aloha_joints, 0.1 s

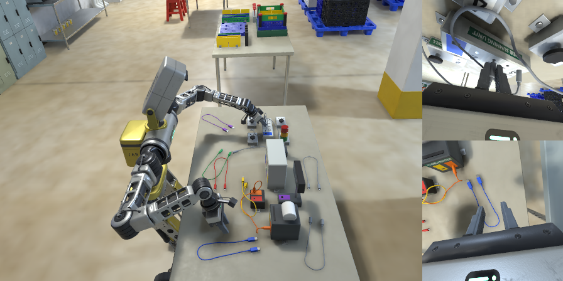R joints 104 95 -85 116 -90 90 20, 372 -442 238, 33 0 -94, 1 -100 0, 34. L joints 65 67 -75 81 -125 50 -134, 572 480 73, 58 21 -79, -34 94 0, 13. Torso joints 391. Base. Camera 441 -1187 1208, -10 79 -60, 99 8 -7
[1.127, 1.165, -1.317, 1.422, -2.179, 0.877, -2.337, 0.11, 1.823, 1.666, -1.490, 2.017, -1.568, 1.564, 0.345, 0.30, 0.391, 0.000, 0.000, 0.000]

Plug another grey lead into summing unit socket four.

[1.108, 1.150, -1.327, 1.394, -2.170, 0.859, -2.344, 0.00, 1.823, 1.657, -1.489, 2.014, -1.569, 1.568, 0.350, 0.30, 0.391, 0.000, 0.000, 0.000]
